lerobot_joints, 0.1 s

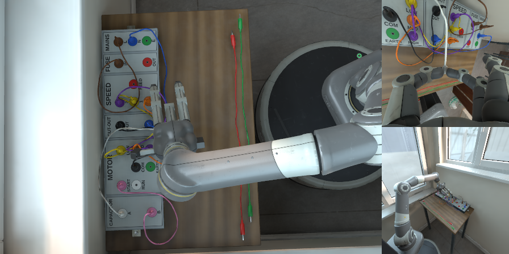R joints -31 29 -47 80 -38 94 69, 609 -151 158, -10 -48 -87, -29 -82 49, 4, tips 0 -16 158, 30 94 176, 0 12 160, -30 94 176. Torso joints 507. Base. Camera 614 12 1373, -4 -11 -99, -90 43 -1
{"j1.pos": -30.9, "j2.pos": 28.5, "j3.pos": -47.4, "j4.pos": 80.3, "j5.pos": -37.5, "j6.pos": 94.3, "j7.pos": 68.9, "grip.pos": 3, "thumb_x.pos": 0.0, "thumb_y.pos": -15.5, "thumb_z.pos": 158.5, "index_x.pos": 30.3, "index_y.pos": 94.3, "index_z.pos": 176.3, "middle_x.pos": 0.0, "middle_y.pos": 11.8, "middle_z.pos": 160.3, "ring_x.pos": -30.3, "ring_y.pos": 94.3, "ring_z.pos": 176.1, "t1.pos": 506.5, "forward.pos": 0.0, "left.pos": 0.0, "turn_left.pos": 0.0}

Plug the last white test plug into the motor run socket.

{"j1.pos": -41.2, "j2.pos": 26.3, "j3.pos": -50.3, "j4.pos": 86.0, "j5.pos": -38.4, "j6.pos": 83.8, "j7.pos": 91.3, "grip.pos": 0, "thumb_x.pos": 0.0, "thumb_y.pos": -2.5, "thumb_z.pos": 150.5, "index_x.pos": 30.3, "index_y.pos": 94.2, "index_z.pos": 176.8, "middle_x.pos": 0.0, "middle_y.pos": -7.2, "middle_z.pos": 148.3, "ring_x.pos": -30.3, "ring_y.pos": 94.9, "ring_z.pos": 176.2, "t1.pos": 506.5, "forward.pos": 0.0, "left.pos": 0.0, "turn_left.pos": 0.0}
